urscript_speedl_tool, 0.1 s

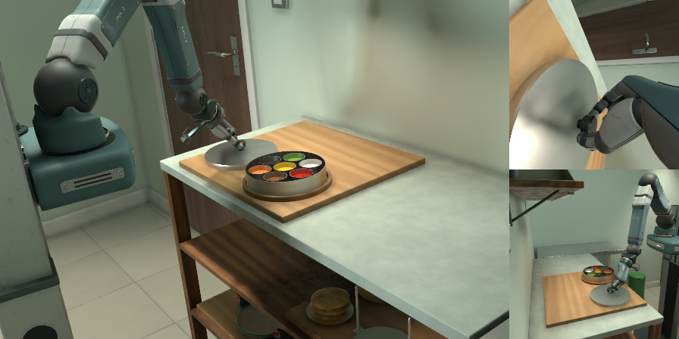R -102 547 1540, 61 79 12, -19 0 98, 15, tips 15 25 124, 15 67 126, 6 44 71. Camera 606, -4 38 92, 99 10 0

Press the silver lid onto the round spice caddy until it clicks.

speedl(in_tool([0.000, 0.000, 0.000, 0.00, 0.00, 0.00]), a=5)
rq_move(255)
set_thumb([-0.011, -0.039, 0.010])
set_index([-0.011, 0.039, 0.010])
set_middle([0.000, 0.001, -0.010])
